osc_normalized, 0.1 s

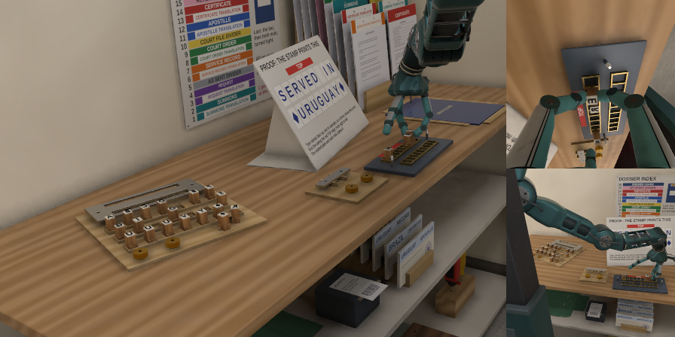R 378 -476 45, -8 16 -98, -83 54 16, 80, tips 0 -14 152, 16 9 151, -98 57 135. Base. Camera -237 947 519, 59 -74 -34, -80 -60 -8

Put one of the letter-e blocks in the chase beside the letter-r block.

[-0.005, 0.006, -0.005, -0.028, -0.037, -0.001, 0.12, 0.000, 0.000, 0.000, 0.000, 0.000, 0.000, 0.000, 0.000, 0.000, 0.000, 0.000, 0.000]
